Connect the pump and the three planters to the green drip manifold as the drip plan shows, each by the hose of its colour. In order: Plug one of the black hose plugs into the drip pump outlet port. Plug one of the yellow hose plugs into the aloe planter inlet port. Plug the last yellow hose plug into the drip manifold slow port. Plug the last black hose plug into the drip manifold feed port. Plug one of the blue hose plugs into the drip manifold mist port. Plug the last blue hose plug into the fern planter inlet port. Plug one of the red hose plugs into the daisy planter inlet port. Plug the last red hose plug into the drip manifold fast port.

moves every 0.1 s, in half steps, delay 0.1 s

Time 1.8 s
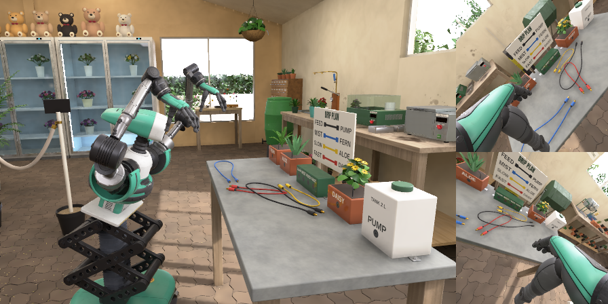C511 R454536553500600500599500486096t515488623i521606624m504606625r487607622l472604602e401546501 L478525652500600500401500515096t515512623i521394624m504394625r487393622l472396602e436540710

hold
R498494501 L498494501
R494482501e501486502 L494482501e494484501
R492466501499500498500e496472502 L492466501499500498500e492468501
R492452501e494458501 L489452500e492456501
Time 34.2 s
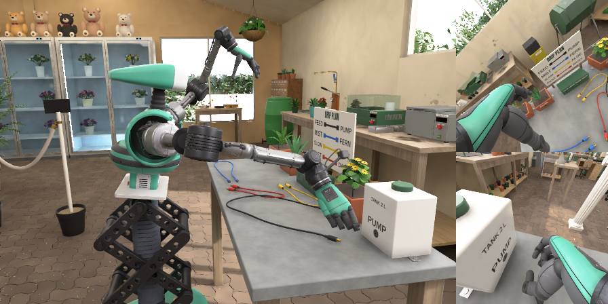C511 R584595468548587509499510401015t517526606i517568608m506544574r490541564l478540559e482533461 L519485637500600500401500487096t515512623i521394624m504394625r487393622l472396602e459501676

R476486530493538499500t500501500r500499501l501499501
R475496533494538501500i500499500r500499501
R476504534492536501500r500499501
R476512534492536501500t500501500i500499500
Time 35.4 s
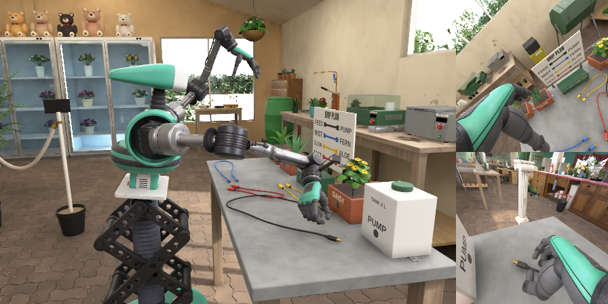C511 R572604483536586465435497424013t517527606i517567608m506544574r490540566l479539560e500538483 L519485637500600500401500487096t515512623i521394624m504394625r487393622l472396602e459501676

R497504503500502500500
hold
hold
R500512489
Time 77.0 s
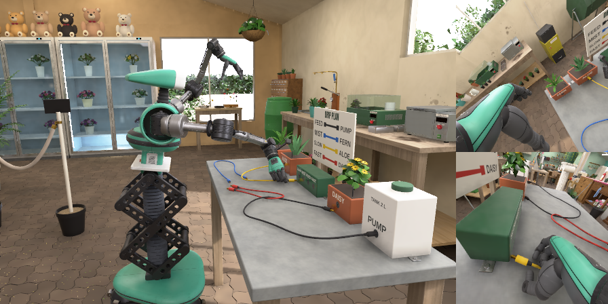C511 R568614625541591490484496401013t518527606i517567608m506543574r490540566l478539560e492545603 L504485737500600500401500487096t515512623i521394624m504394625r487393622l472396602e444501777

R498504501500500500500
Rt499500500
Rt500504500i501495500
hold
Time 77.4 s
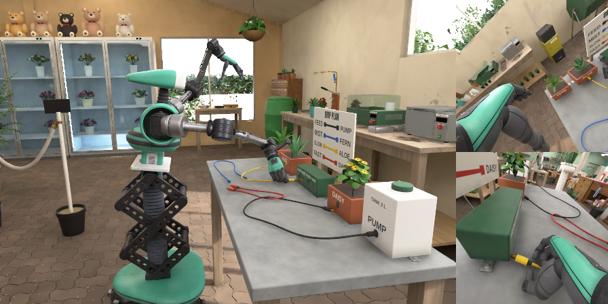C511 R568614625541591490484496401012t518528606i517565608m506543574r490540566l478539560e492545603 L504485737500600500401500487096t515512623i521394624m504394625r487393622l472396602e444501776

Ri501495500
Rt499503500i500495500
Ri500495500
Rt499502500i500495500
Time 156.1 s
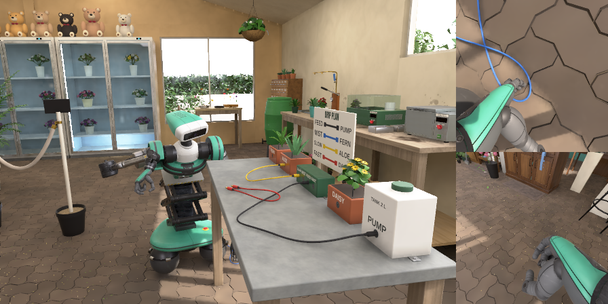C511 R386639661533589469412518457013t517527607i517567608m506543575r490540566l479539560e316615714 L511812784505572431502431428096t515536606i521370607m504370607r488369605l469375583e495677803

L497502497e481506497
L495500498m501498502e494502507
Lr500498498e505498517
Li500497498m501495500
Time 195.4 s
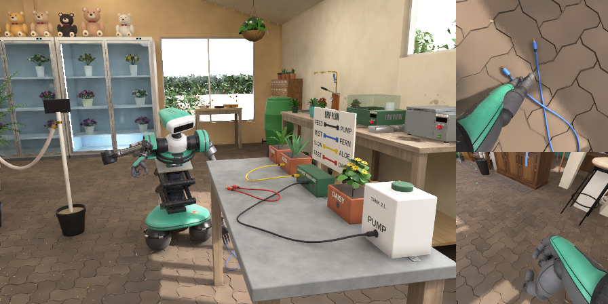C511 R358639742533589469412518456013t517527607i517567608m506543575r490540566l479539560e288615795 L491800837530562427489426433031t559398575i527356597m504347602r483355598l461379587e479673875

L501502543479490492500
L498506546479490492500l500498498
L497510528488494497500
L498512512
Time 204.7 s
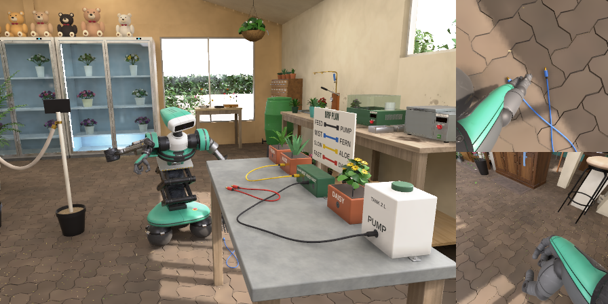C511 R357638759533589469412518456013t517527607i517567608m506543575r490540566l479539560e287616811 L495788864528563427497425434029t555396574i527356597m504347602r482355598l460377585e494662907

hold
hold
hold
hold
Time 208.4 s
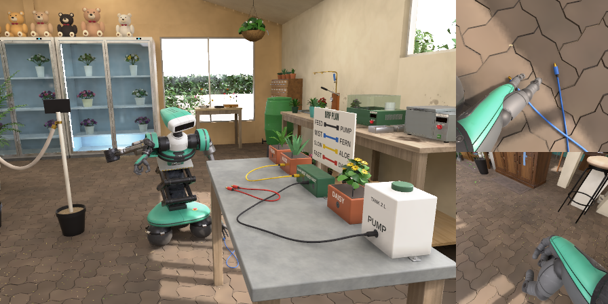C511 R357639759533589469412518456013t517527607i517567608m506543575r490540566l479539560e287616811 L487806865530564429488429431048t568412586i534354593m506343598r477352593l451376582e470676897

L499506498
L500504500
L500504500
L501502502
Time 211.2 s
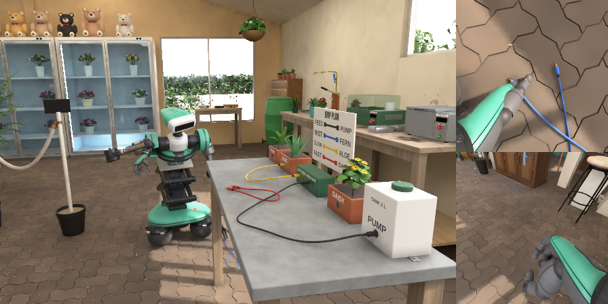C511 R357639759533589469412518456013t517527607i517567608m506543575r490540566l479539560e287616811 L486808865531564430487430430028t556396575i526359600m506347603r482356598l460377586e465678894

L499496498m494498496
L500494496500500500500m494498494l500499499
L502494495504500500500m494497493
L503494492509500501500m494496491r505500500
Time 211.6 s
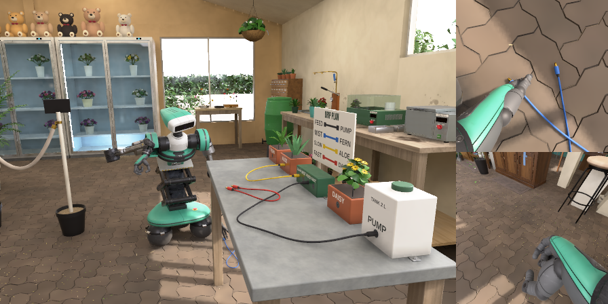C511 R357639759533589469412518456013t517527607i517567608m506543575r490540566l479539560e287616811 L487807864531566431487431428029t556396575i526359600m505345598r481355597l460377585e467677895

L502494490516500502500m494498495l500498498
L503494486523500503500r505500501
L507490482530500504500
L508488483533498506500m495501502r505499500
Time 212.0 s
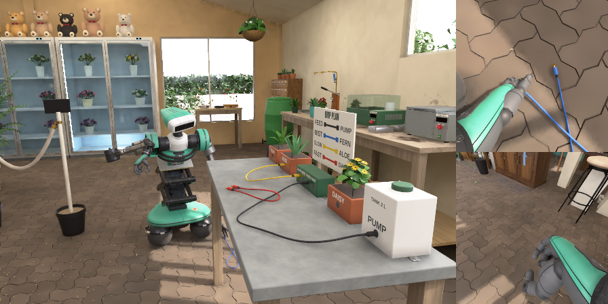C511 R357639759533589469412518456013t517527607i517567608m506543575r490540566l479539560e287616811 L488806862529578444488445417030t556396574i526359600m504343594r482356599l460376585e471676891

L508484483535498505500m495501503r506500500
L509480485535500505500m495502504r506499498
L510476487533500506500
L509476492531500506500m495502503r505497495
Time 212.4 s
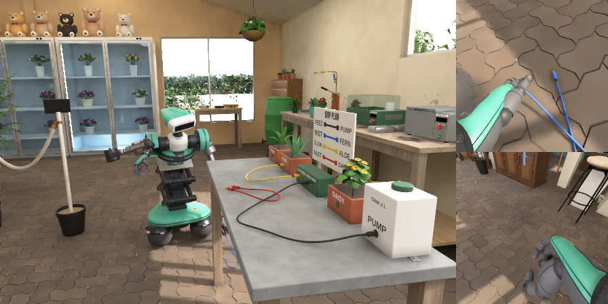C511 R357639759533589469412518456013t517527607i517567608m506543575r490540566l479539560e287616811 L489802860526590464490466407030t556396574i526359600m504344597r483359602l460376585e473674885

L508476492528500505500m495502503r505496494
L508478494523500503500m495503504r504495493
L507482497516500502500r504495492
L506486498509500501500m495503503r505495492
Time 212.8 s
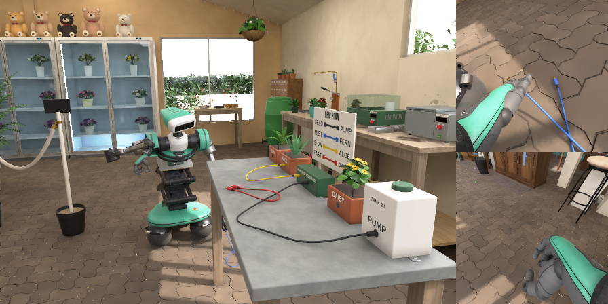C511 R357639759533589469412518456013t517527607i517567608m506543575r490540566l479539560e287616811 L490798860524594477491479403029t556396574i526359600m504345599r482358601l460376585e474673881

Lm495503504r505495492
Lm495503504r505496492
Lm502501502r498500499
Lm503500500
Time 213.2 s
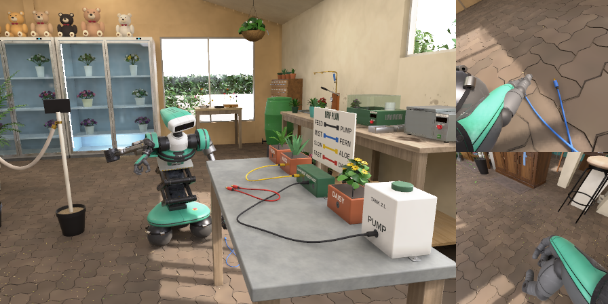C511 R357639759533589469412518456013t517527607i517567608m506543575r490540566l479539560e287616811 L491797860524595479491480402028t556396574i526359600m502348603r485355596l460376585e474673881

Lm503499499r496501501
Lt501500500i501497497m502499499
Lt504503502i503497496m502499499r498499500l499499498
Lt509508506i505497495m501498498r498499499l498499498
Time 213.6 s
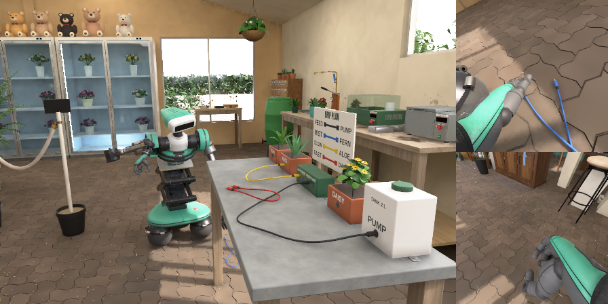C511 R357639759533589469412518456013t517527607i517567608m506543575r490540566l479539560e287616811 L491798860524595479491480402032t558398576i528356597m504347602r482354597l460377585e474673881

Lt511513510i506497496m501497496r496498498l495499497
Lt508512509i505498497m501497496r496498497l492499496
Lt505508505r497498497l493499496
Lt501502502l495498496
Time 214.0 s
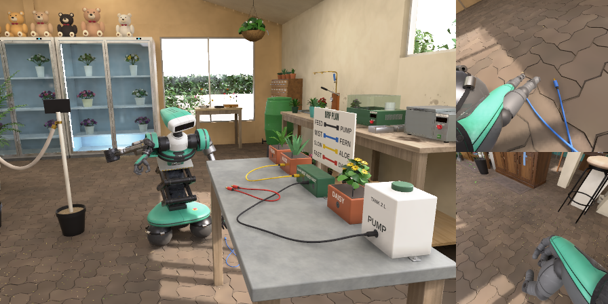C511 R357639759533589469412518456013t517527607i517567608m506543575r490540566l479539560e287616811 L491798860524595479491480402047t568411586i534354593m505343597r478354596l452378585e474673881

Lt501503502
Lt501501500r499498497
L500500504493500499500t501501500l500500499
L497502512482502499500
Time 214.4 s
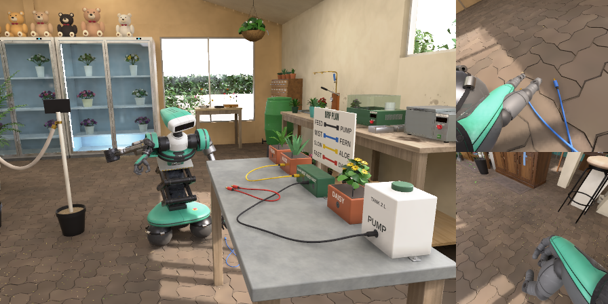C511 R357639759533589469412518456013t517527607i517567608m506543575r490540566l479539560e287616811 L491798860524594476490477403048t569412586i534354593m505343597r477354596l451377582e475673882

L492504521473502498500
L490504522470502500500
L490504522470504500500l500500501
L492502521470504500500
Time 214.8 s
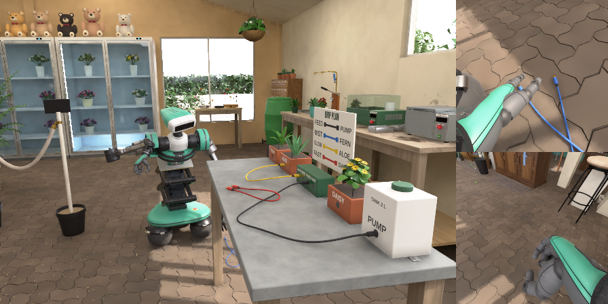C511 R357639759533589469412518456013t517527607i517567608m506543575r490540566l479539560e287616812 L489798863524588458489460409049t569412586i534354593m506343597r477354596l451376581e482671892

L492502521470504500500l500500501
L492504521470504500500
L490504522471504499500
L492504523471502499500
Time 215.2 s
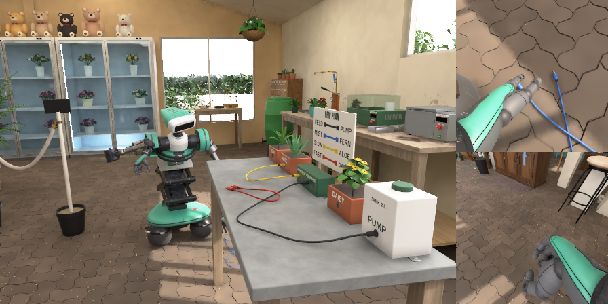C511 R357639759533589469412518456013t517527607i517567608m506543575r490540566l479539560e287616811 L487799867523577440486442420049t569412586i534354593m506343597r477354596l451377583e484670901

L492504521470502500500l500499499
L492504521469504498500
L492504517476502499500
L493502509
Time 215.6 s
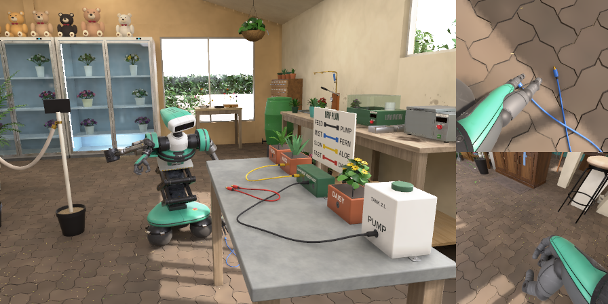C511 R357639759533589469412518456013t517527607i517567608m506543575r490540566l479539560e287616811 L486799870522563426485427433049t569412586i534354593m506343597r477354596l451376582e480671908

hold
hold
hold
L515510489500498496500
L525518478501496491500
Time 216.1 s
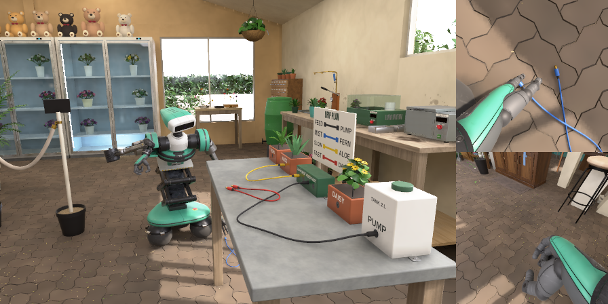C511 R357639759533589469412518456013t517527607i517567608m506543575r490540566l479539560e287616811 L486800870523562425485426434049t569412586i534354593m506343597r477354596l451376582e479672908

L520518481499496494500
L507514495
L500512500
L500512500
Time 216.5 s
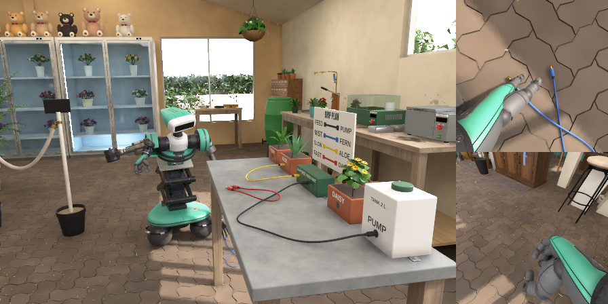C511 R357639759533589469412518456013t517527607i517567608m506543575r490540566l479539560e287616811 L489803868526561425484426434049t569412586i534354593m506343597r477354596l451376582e473675903

L500512500
L501512502
hold
hold
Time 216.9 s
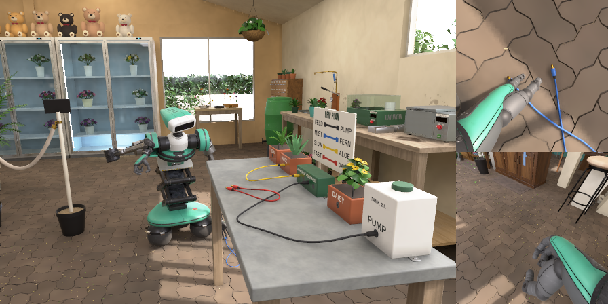C511 R357639759533589469412518456013t517527607i517567608m506543575r490540566l479539560e287616811 L489806868526561425484426434049t569412586i534354593m506343597r477354596l451376582e469676900

hold
hold
hold
B499502498
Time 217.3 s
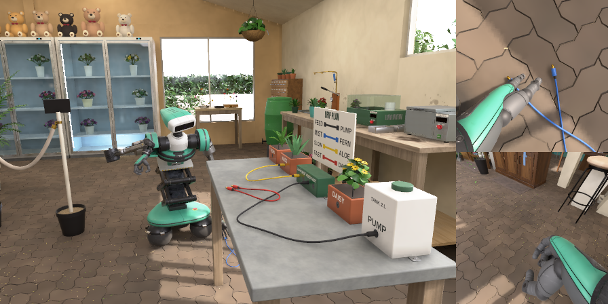C511 R357639759533589469412518456013t517527607i517567608m506543575r490540566l479539560e287616811 L489806868526561425484427434049t569412586i534354593m506343597r477354596l451376582e469676901

B498504496
B497505495
L500500500 B496505494
B496506493
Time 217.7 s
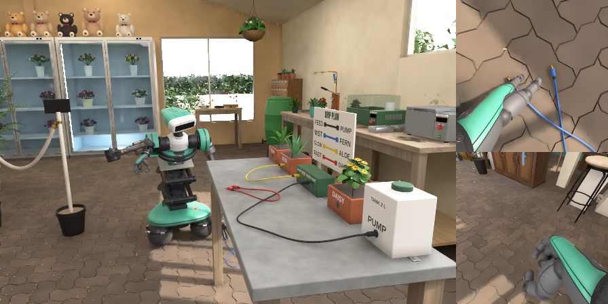C511 R357639761533589469411518458013t517527607i517567608m506543575r490540566l479539560e287616814 L490806868525561425483427434049t569412586i534354593m506343597r477354596l451376582e470676901

B496507492
B495509491
Lr500499499 B494509490
Lr500498497 B494509489
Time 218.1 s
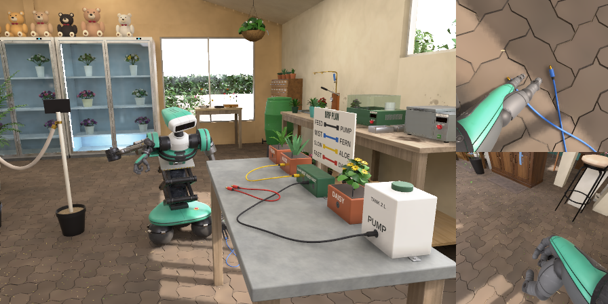C511 R355639765532589468410518460013t517527607i517567608m506543575r490540566l479539560e287616820 L491806868523561425482427435049t569412586i534354593m506343597r477354596l451376582e472676902

B495509490
B495510490
B495509490
B494508490
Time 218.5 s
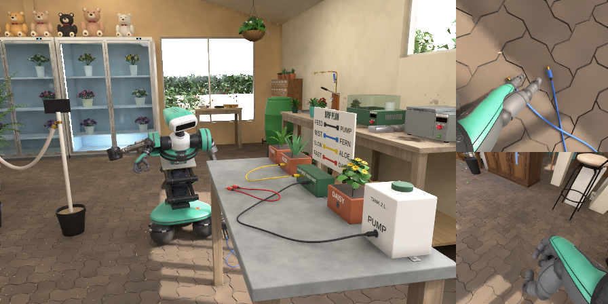C511 R354639769531589467409518463013t517527607i517567608m506543575r490540566l479539560e287616826 L492806868521561424480427435049t569412586i534354593m506343597r477354596l451376582e475676902

B495508491
B496507492
B497506493
B497505495
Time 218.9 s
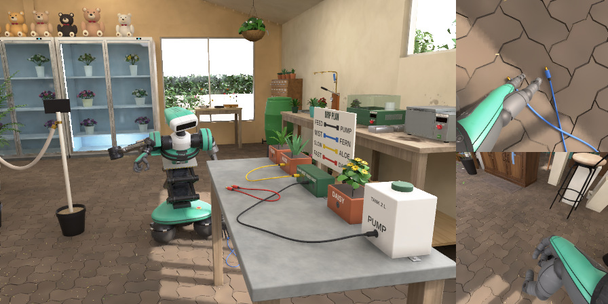C511 R352639773530589466408518465013t517527607i517567608m506543575r490540566l479539560e287616831 L493806869519561423478427436049t569412586i534354593m506343597r477354596l451376582e477676903

B497504496
Lr500497496
B499501499
Lr500498497 B500501499
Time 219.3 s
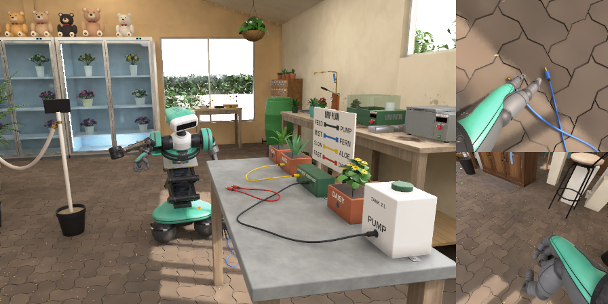C511 R352639774530589466408518465013t517527607i517567608m506543575r490540566l479539560e287616833 L494806869519561423478427436049t569412586i534354593m506343597r477352594l451376582e477676903

Lr500500499 B499502498
B498503497
B497505495
B497506493
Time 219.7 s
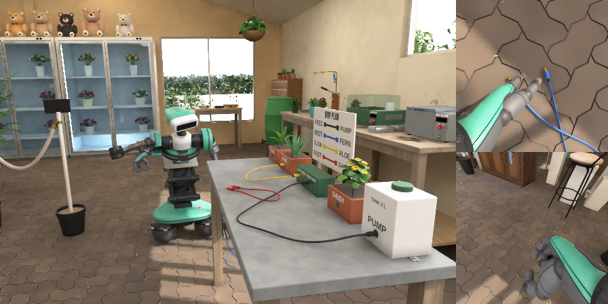C511 R351639776530589466407518467013t517527607i517567608m506543575r490540566l479539560e288616835 L495806869518561423477427436049t569412586i534354593m506343597r477355597l451376582e478676904

Lr500497496 B496507492
B495507492
B495508491
B495509490
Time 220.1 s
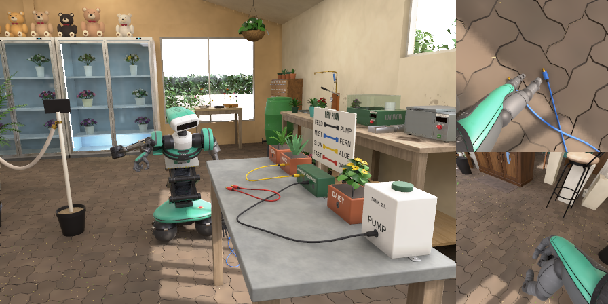C511 R350639779529589465407518468013t517527607i517567608m506543575r490540566l479539560e288616840 L495806869516561423476427437049t569412586i534354593m506343597r477353595l451376582e480676904

B495509490
Lr500499499 B494509490
B494509490
B495509490
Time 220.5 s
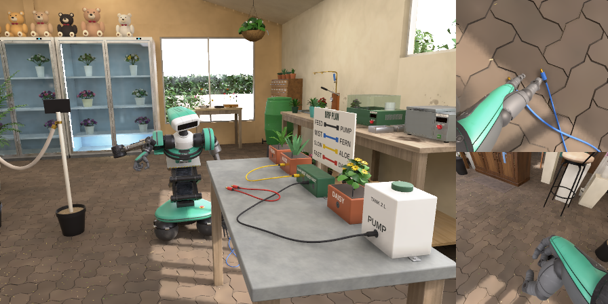C511 R349639783528589464406518471013t517527607i517567608m506543575r490540566l479539560e289616847 L497806869514561422474427437049t569412586i534354593m506343597r477352594l451376582e483676905

B496508491
B496507492
B496506493
B496505494
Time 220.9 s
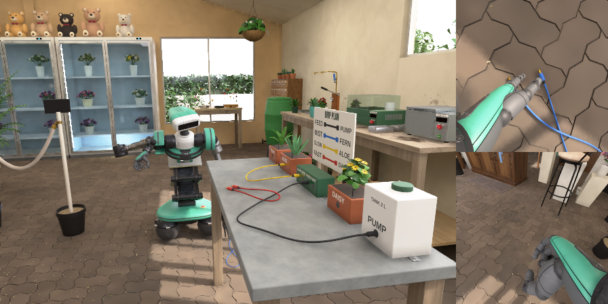C511 R348639787527589464405518474013t517527607i517567608m506543575r490540566l479539560e289616852 L498806869512561422472427438049t569412586i534354593m506343597r477352594l451376582e485676905

B497504495
B498503497
hold
B500501499
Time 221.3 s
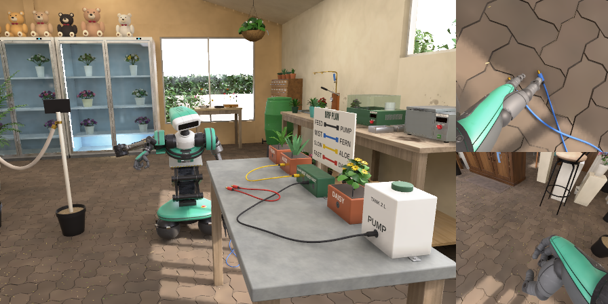C511 R348639788527589463405518474013t517527607i517567608m506543575r490540566l479539560e290616854 L499806870511561422472427438049t569412586i534354593m506343597r477352594l451376582e485676906

B499502498
B498503497
B497504496
B497505494
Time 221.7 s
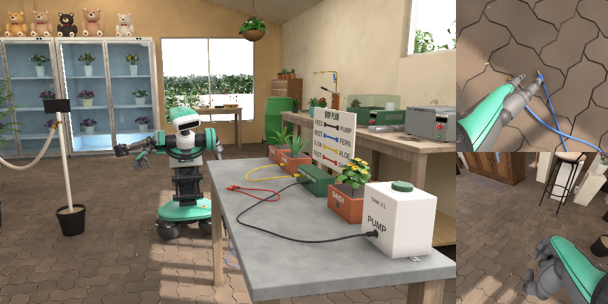C511 R348639790526589463405518475013t517527607i517567608m506543575r490540566l479539560e290616856 L499806870511561422471427439049t569412586i534354593m506343597r477352594l451376582e486676906

Lr500499499 B496507492
Lr500500499 B496508491
B495508491
B495509491
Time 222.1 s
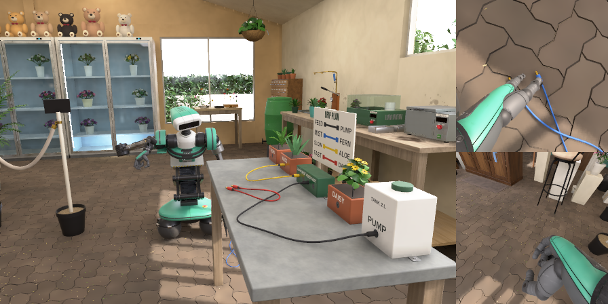C511 R347639794525589463404518478013t517527607i517567608m506543575r490540566l479539560e291616860 L500806870509561421470427439049t569412586i534354593m506343597r477354596l451376582e488676906

B494509490
B494509489
Lr500497496 B494509490
B495509490
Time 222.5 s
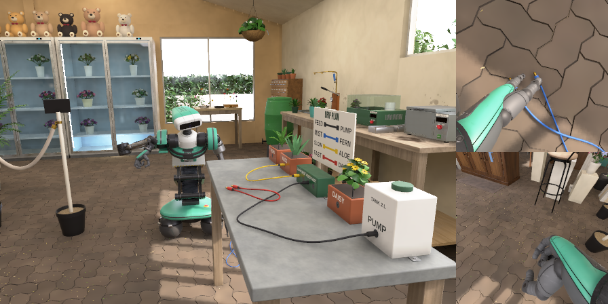C511 R346639798524589462404518480013t517527607i517567608m506543575r490540566l479539560e292616867 L501806870507561421468427440049t569412586i534354593m506343597r477354596l451376582e491676906

B495508491
Lr500499498 B496507492
B496507493
B497506494
